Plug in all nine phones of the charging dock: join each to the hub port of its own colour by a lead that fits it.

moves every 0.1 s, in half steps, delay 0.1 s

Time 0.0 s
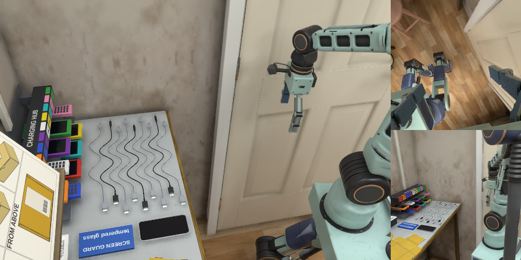C542 R583690479500600500500500600138e630590411

hold
R500496500
R500488500e500488500
R500476500e498474499
R500466500e497462501
R500456500e502458501
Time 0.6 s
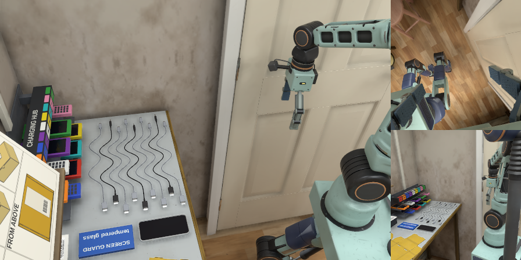C542 R583686479500600500500500600138e630587411

R500446500e504458500
R500450500e504460500
R500456500e500460500
R500460500e498460499
R500462500e498458499
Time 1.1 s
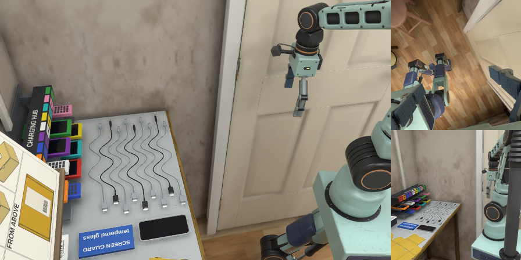C542 R583673479500600500500500600138e631576411

R500462500e499458502
R500460500e500458500
R500458500e500458500
R500460500e500458500
R500460500e498458499
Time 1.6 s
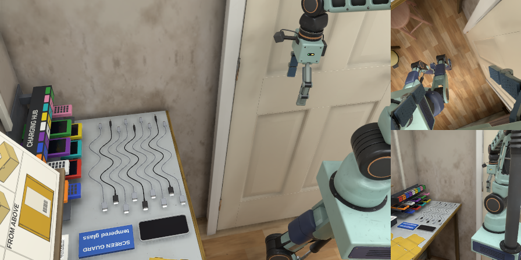C542 R583662479500600500500500600138e631565411

R500460500e500460500
R500458500e500460500
R500458500e500458500
R500462500e500458500
R500464500e497458501
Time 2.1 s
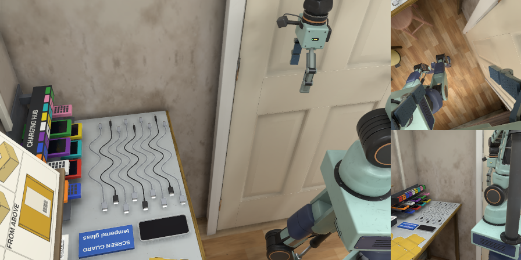C542 R583651479500600500500500600138e631554411

R500472500e493458501
R500486500e494474499
hold
hold
hold
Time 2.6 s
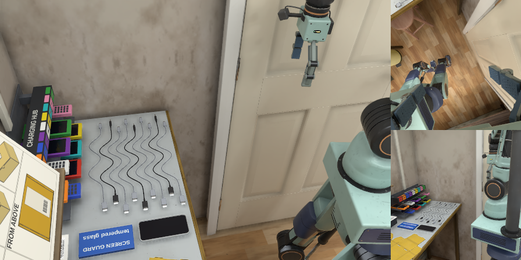C542 R583646479500600500500500600138e630546411

R500498500
hold
R487502499501500503500
R467506496500498504500
R437512493500494509500
R408518490500492515500
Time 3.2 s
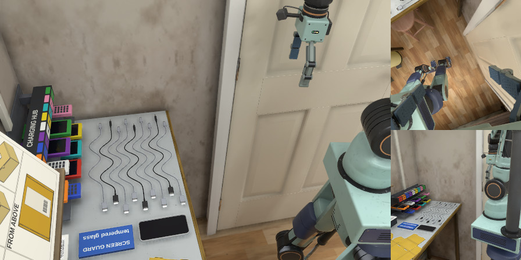C542 R580647478498600500500500600138e628546411

R390524486501492518500
R381524485500492520500
R375524484499490522500
R374524486498490523500
R379526486498492523500
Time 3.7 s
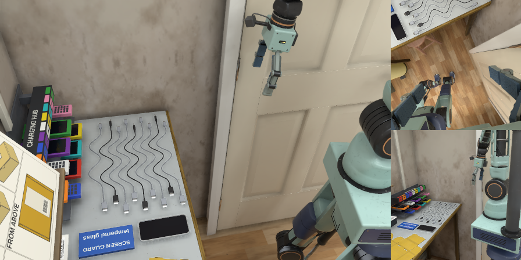C542 R551652474483599498492500600138e610545412

R377526485498492523500
R377524485499490522500
R374524486498490523500
R379524486496492522500
R385524486497492521500e431528512
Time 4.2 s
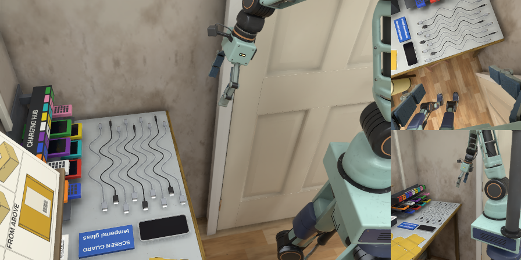C542 R518659469466594494483500599138e587550413

R402520488498492519500e443526509
R427514490498496514500
R458506496499498511500
R483500499
R496498498
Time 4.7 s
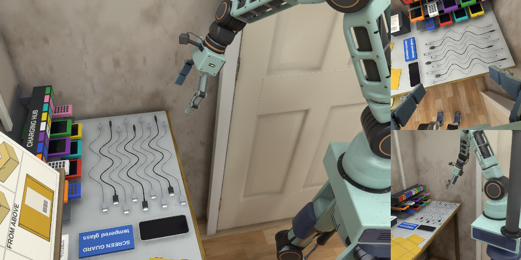C542 R495664466454588489478500598138e573556415

hold
hold
B501499501
B505495502
B510490505
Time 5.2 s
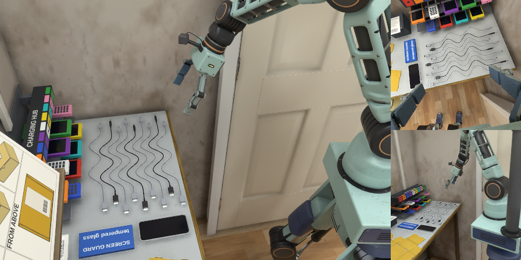C542 R495664466453588490478500597138e574556415

B515484508
B520479510
B525475512
B529471515
B531468517
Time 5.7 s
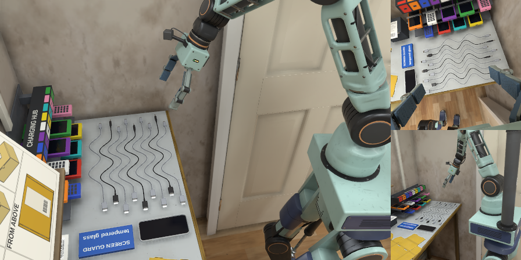C542 R483664472454588488474500597138e565556423

B533466517
B534465517
B536464518
B536464518
B534466518
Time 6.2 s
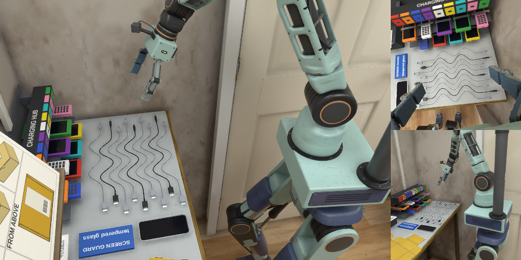C542 R460664481455588485468500595138e545556437

B532467517
B529470515
B526474513
B522478511
B518482509
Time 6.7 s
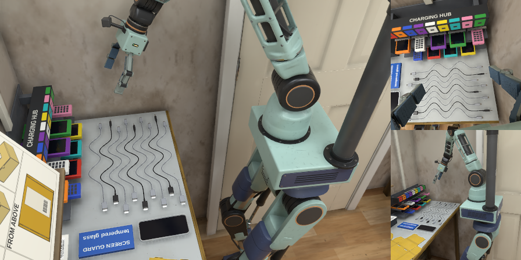C542 R439664488456588482462500593138e527556449

R500500500 B513486507
B507492504
hold
hold
hold
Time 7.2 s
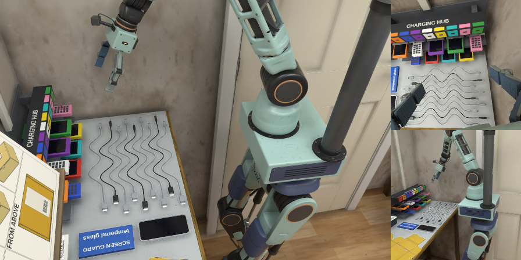C542 R433664490456588481461500592138e519556454

hold
R496510503502510496460
R494520504503524495460
R489534504502538490460
R485544508502548486460
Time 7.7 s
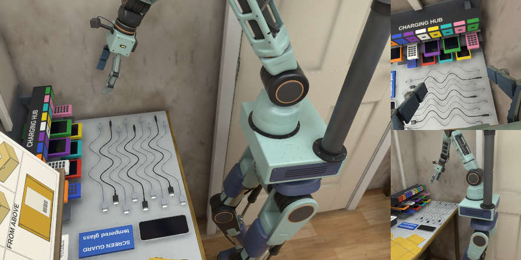C542 R432667490457589488472500596126e519557452

R483552512501556483460
R482554511501558483460
R483556512499560482460e433560440
R482556511497560483460e429572445
R482558511494560484469e430580456
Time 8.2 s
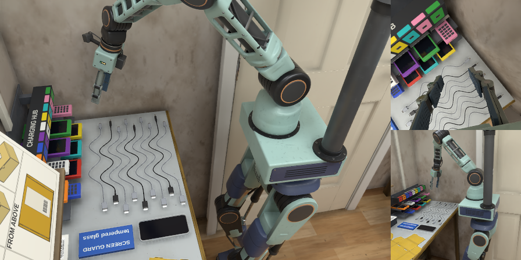C542 R427682494473596508529500596047e501571436

R482562514492560485500e431584472
R482564516491560487500
R482566516489562486500
R483564517488560488500
R483566517487560490500
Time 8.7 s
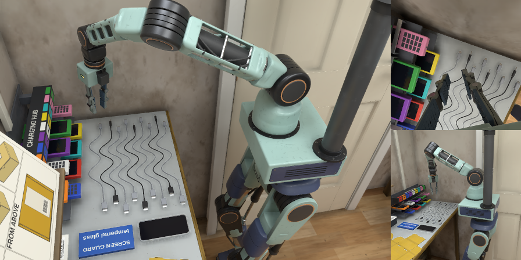C542 R422697497491599510572500569031e487590433

R483564517485558493500
R484558515486550496500
R488546512488540497500
R492532507492528498500
R496516505496516500500
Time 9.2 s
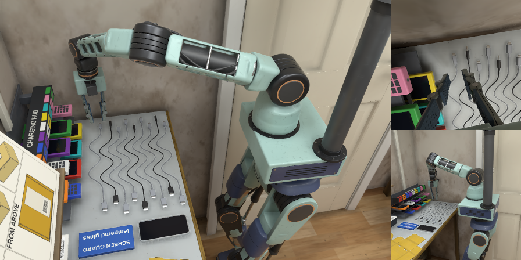C542 R418713501500600501595500530031e477608444

hold
hold
hold
R498514508502500501489
R498528519e493526510
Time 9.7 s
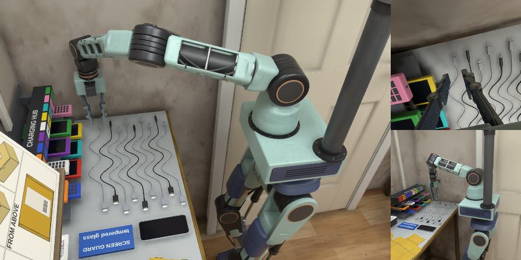C542 R418714501500600500597500526031e477610446

R499544526e491536520
R500548529e491538524
R500546520e493532519
R499534506502500501496
R500518500
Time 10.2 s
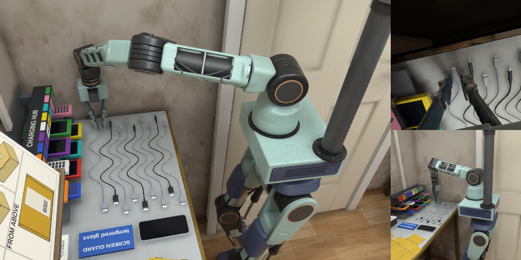C542 R418725507500600500597500526018e474619451

R501508498500500500485
hold
hold
hold
hold
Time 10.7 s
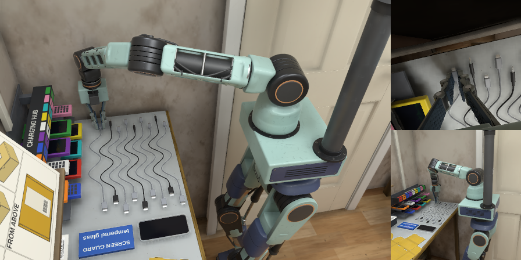C542 R418727507500600501597500526011e474620451

hold
R500482500500498500500
R499460497500494500500
R497446488500476500500
R495448478500456500500
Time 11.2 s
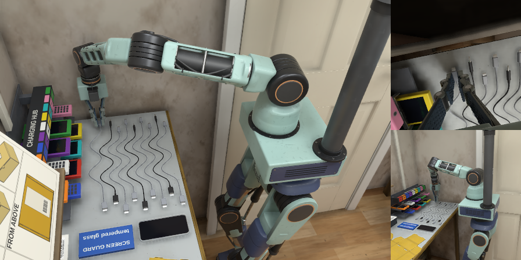C542 R418721506500600501596500529011e475617450

R494452471500446500500
R493454468501442498500
R492458465501442498500e508472482
R490462464498442499500e508478482
R491464463498442499500e509476485
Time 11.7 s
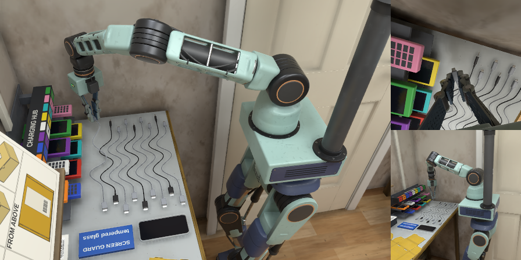C542 R416709498500600501568500573011e478607446

R491462463500442500500
R489462462500440500500
R489468462500442500500
R488474459500442500500
R486482458500442500500
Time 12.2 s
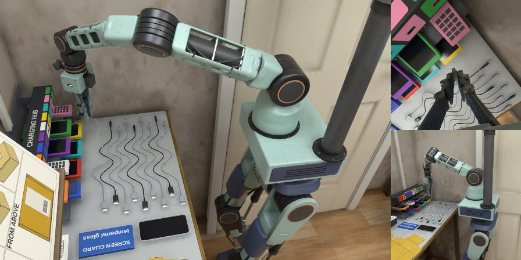C542 R413700488499600500519500598011e481599442

R488502468500448500500
R490522480498456499500
R485528489498470499500
R481522493500484500500
R486514496
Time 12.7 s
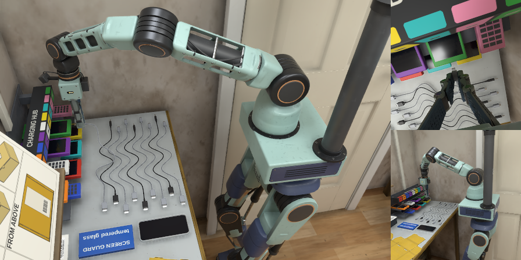C542 R410702481500600500480500598011e481599442

hold
hold
hold
hold
R496498498
R495496497
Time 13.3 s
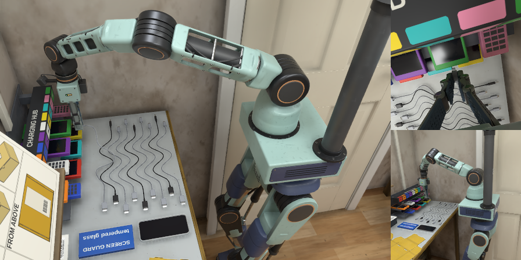C542 R409703481500600500479500598011e480601442

R492498498
R489500499499500502500
R487502499
R486498496500500504500e496506494
R482498496
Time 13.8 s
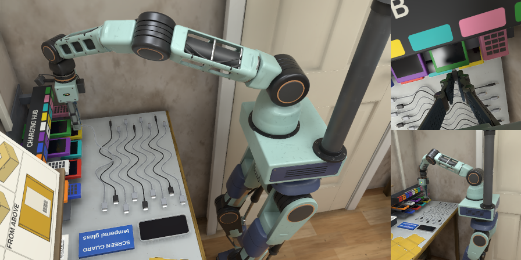C542 R407703480500600500479500598011e480602443

R478498494
R476498495
R480498495499500506500
hold
hold
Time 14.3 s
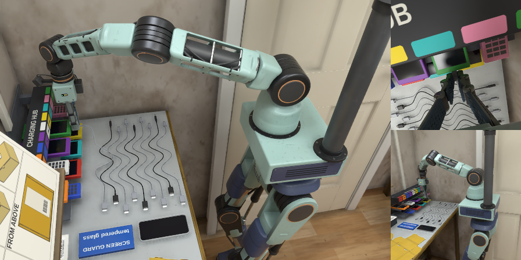C542 R406703480500600500479500598011e479604443

hold
R488498497501500503500
R496498498
R500498500500500500500
R504498500500500500510
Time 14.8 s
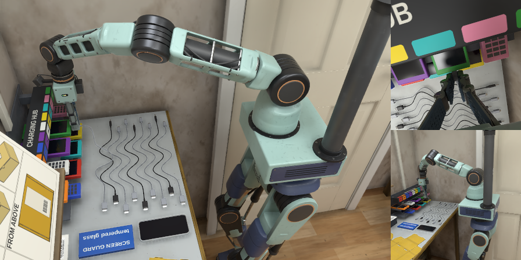C542 R406703480500600501479499598011e479604442

R504498500500500500509
hold
hold
R499498502
R504482502500502500500
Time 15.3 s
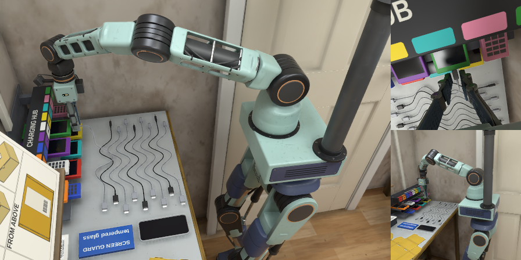C542 R406703480500600501479499598020e479603442

R511466505500508500500
R525472512500526500500
R539490520500542500510
R545500526500554500500
R545502526500556500500e509486485
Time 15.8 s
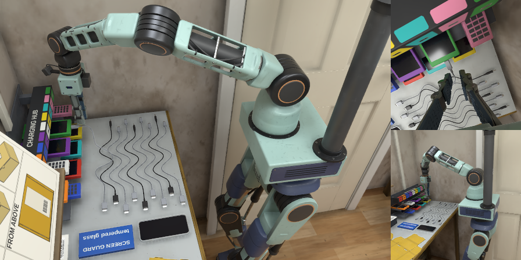C542 R414698484499600500507500600027e483596440

R547502526500558500500
R547504526500558500500
R547504526501556498500
R546508528501558498500
R544514525500556500500e500502491
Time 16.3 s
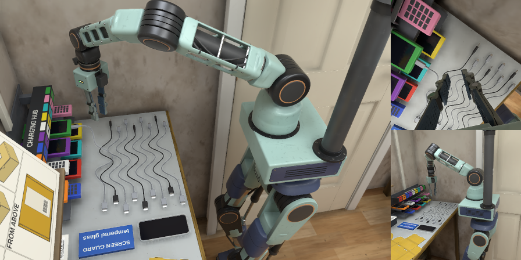C542 R425699491500600501553500585030e485593438

R542520524500558500500
R535530519500558500500
R528538515499558497500
R516542512499554497500
R508544506500548500500
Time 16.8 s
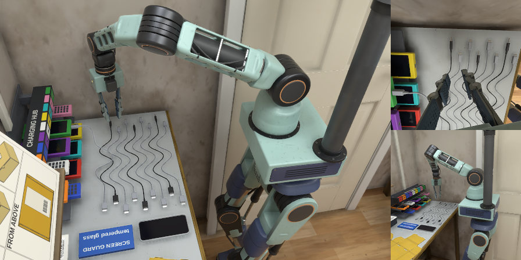C542 R435706496500600500590500545030e484595436

R504536502502536501500
R502524501500526500500e491524491
R500512500500514500500e494514493
hold
hold
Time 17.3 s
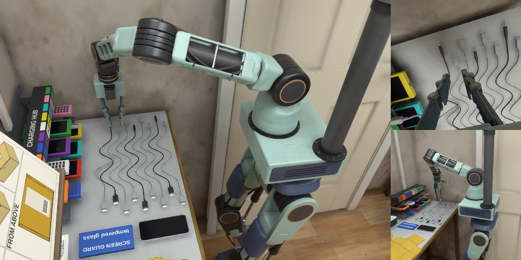C542 R436713497500600500598500520030e481601435

hold
R500514509500498500489
R502532519
R503546526500498500500
R503552526500496500500
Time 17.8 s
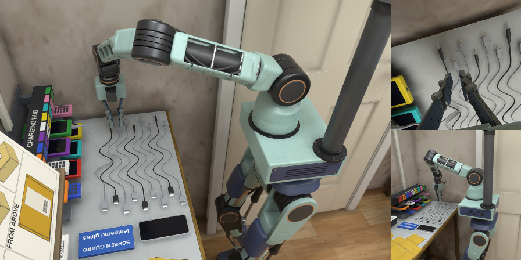C542 R436718500500600501598500521019e480603437

R502546519
R500534509500500500497
R500520500
R500508500501500503484
R500504500
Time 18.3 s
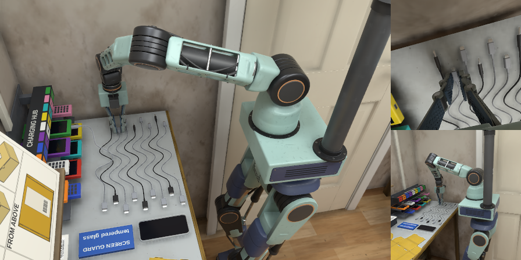C542 R436727503500600500597500523014e477609442

R500502500500500500500
hold
hold
hold
R500480500500498500500e504492491
